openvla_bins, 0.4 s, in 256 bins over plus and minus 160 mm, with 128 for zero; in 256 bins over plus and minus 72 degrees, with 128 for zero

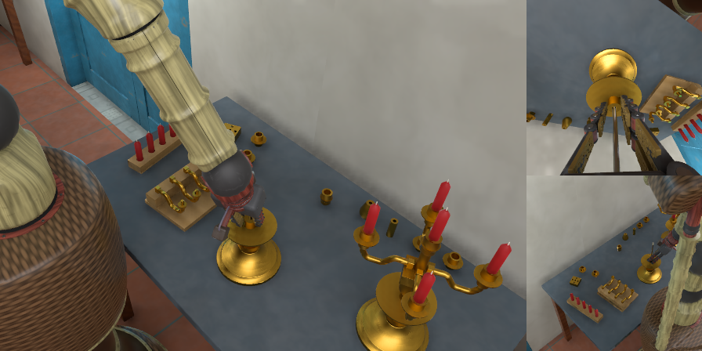R -30 92 1057, 11 35 93, -94 -28 21, 27. Base. Camera 1700, 4 -72 -70

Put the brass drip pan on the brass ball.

128 129 128 128 128 128 85 128 128 128
